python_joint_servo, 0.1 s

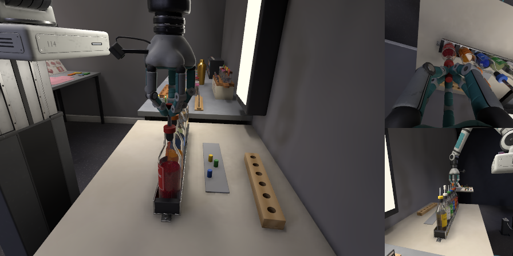R joints 15 26 120 0 34 -78, 497 -113 263, 0 0 -100, 46 89 0, 9, tips 0 -13 145, 13 -4 145, 7 10 145, -8 10 145, -12 -4 145. Torso joints 861. Base. Camera 625 -525 401, -17 91 -39, 98 20 4
arm.servo_j([0.258, 0.456, 2.089, 0.008, 0.597, -1.353])
arm.gripper.move(0.009)
arm.move_thumb(0.000, -0.013, 0.145)
arm.move_index(0.013, -0.004, 0.145)
arm.move_middle(0.007, 0.010, 0.145)
arm.move_ring(-0.008, 0.010, 0.145)
arm.move_little(-0.012, -0.004, 0.145)
torso.move(0.861)
base.move(0.000, 0.000, 0.000)

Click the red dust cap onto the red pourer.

arm.servo_j([0.259, 0.470, 2.087, 0.007, 0.585, -1.353])
arm.gripper.move(0.000)
arm.move_thumb(0.000, -0.006, 0.140)
arm.move_index(0.001, 0.000, 0.138)
arm.move_middle(0.000, 0.000, 0.138)
arm.move_ring(0.001, 0.001, 0.138)
arm.move_little(-0.001, -0.002, 0.139)
